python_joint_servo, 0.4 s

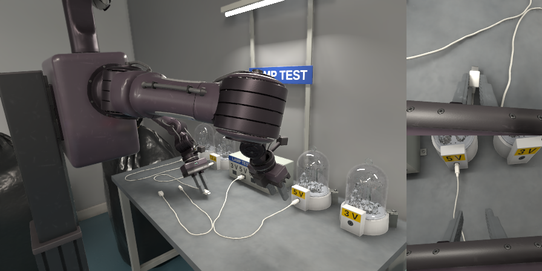R joints 78 78 -98 122 -51 -30 124, 470 -301 932, 48 0 -88, 0 -100 0, 37. L joints 71 45 -107 102 -33 1 53, 425 43 834, 4 -57 -82, -100 -7 0, 17. Torso joints 781. Base. Camera -113 -792 1329, 53 81 -26, 82 -57 -7
right.servo_j([1.360, 1.362, -1.703, 2.131, -0.886, -0.531, 2.157])
right.gripper.move(0.037)
left.servo_j([1.238, 0.781, -1.872, 1.774, -0.575, 0.015, 0.933])
left.gripper.move(0.017)
torso.move(0.781)
base.move(0.000, 0.000, 0.000)

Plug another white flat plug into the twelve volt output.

right.servo_j([1.360, 1.362, -1.703, 2.130, -0.886, -0.530, 2.157])
left.servo_j([1.229, 0.711, -1.788, 1.857, -0.571, -0.307, 1.352])
left.gripper.move(0.000)
